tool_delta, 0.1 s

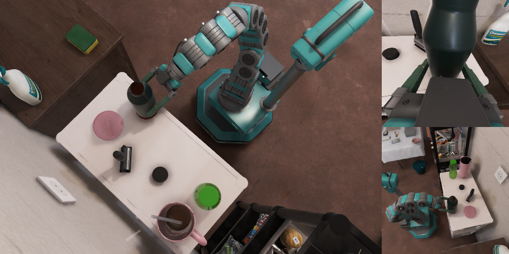R -154 984 296, -73 46 -51, -57 0 82, 80. Camera 1974, 0 98 21, 100 0 0

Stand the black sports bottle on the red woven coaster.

R500500465500500500500
